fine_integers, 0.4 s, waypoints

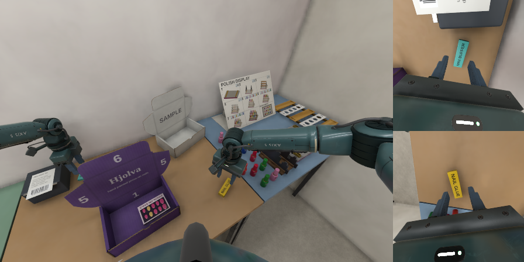R 464 -117 897, 1 0 -100, 57 82 1, 45. L 513 494 906, -1 -1 -100, 97 25 -1, 47. Base. Head 0 40. Camera 115 0 1434, 76 0 -64, 0 -100 0
46360,-11719,89729,9342,29919,71,4545,51267,49413,90559,-19246,-24767,208,4732,0,0,0,-17,6995

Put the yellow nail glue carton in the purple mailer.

46290,-11691,89749,9325,29925,45,4545,52722,49664,89615,-18667,-25299,92,4732,-3,-5,0,-22,6991
